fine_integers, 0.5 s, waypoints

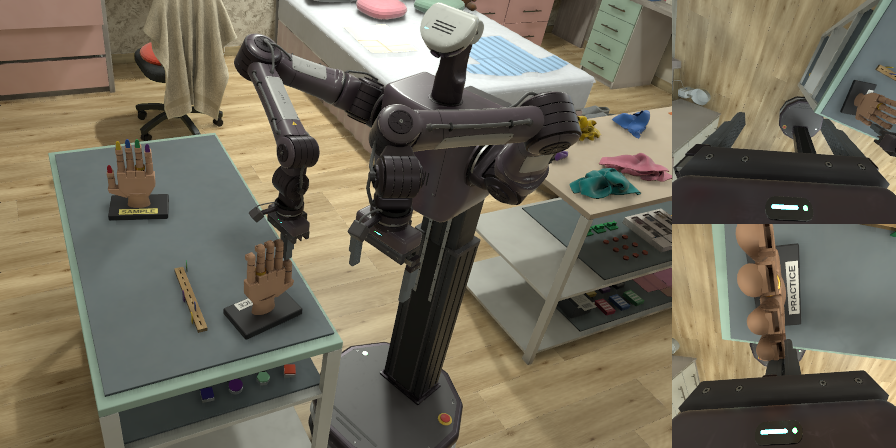R 403 -132 1011, -1 0 -100, -10 -99 0, 1. L 527 245 1266, 0 0 -100, 0 -100 0, 110. Base. Camera 1215 741 1978, -60 -54 -59, -71 69 10
40300,-13211,101114,-31340,1640,121,122,52713,24546,126556,31412,-11,-44,11000,0,0,0

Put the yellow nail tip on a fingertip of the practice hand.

40247,-13188,102236,-31343,1639,7,1422,52658,24528,126616,31420,-9,-24,11000,5,-7,-5
